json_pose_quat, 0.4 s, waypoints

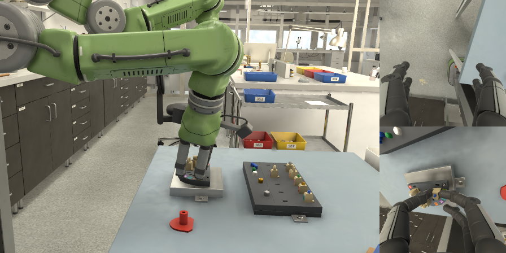R 377 -89 47, -9 36 -93, -32 -89 -31, 10, tips 18 -25 146, 18 1 140, -18 8 146, -18 -99 132. L 453 332 157, 0 0 -100, 0 -100 0, 126, tips 18 74 147, 18 -74 147, -18 -74 147, -18 74 147. Base. Camera 307 -755 298, 9 97 -24, 100 -9 2
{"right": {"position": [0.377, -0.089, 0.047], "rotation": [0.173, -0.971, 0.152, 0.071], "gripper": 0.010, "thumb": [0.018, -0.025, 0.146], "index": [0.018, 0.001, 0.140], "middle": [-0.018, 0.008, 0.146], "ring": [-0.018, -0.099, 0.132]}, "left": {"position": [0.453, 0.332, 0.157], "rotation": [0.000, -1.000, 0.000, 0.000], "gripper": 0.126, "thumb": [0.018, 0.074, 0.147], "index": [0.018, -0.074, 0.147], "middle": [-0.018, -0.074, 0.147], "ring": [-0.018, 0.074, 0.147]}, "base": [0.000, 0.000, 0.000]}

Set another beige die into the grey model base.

{"right": {"position": [0.377, -0.089, 0.048], "gripper": 0.024, "thumb": [0.018, -0.034, 0.146], "index": [0.018, 0.008, 0.145]}}
